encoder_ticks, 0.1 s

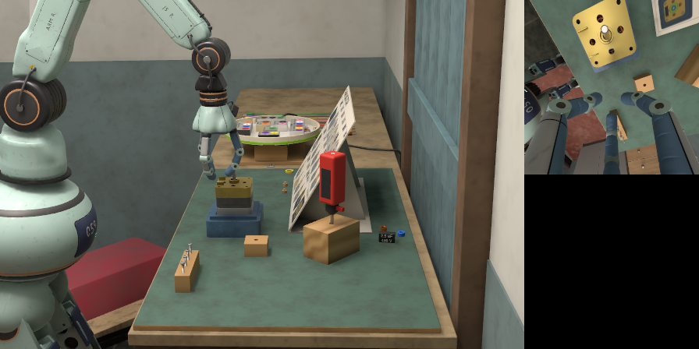R joints 4 14 121 0 39 47, 394 -32 183, 1 -1 -100, 63 -78 1, 32, tips 0 -24 147, 21 12 147, -20 12 147. Torso joints 306. Base. Camera 614 -1718 693, -7 95 -29, 100 6 -2
2098,2202,3428,2047,2493,2578,32,0,-24,147,21,12,147,-20,12,147,306,0,0,2048

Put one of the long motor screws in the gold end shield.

2132,2213,3438,2051,2477,2429,22,0,-18,144,12,7,143,-12,7,143,306,0,0,2048
